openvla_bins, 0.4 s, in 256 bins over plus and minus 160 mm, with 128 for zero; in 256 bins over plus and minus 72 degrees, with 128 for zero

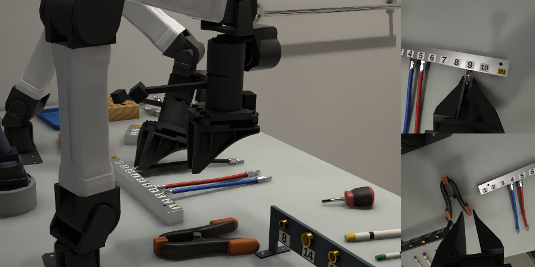R -10 48 1046, -4 96 29, -30 -29 91, 21. L -120 61 1319, -25 96 -9, -47 -4 88, 19. Camera 1278, 2 -95 -30

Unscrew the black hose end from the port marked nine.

128 128 128 128 128 128 71 127 131 130 88 133 107 1
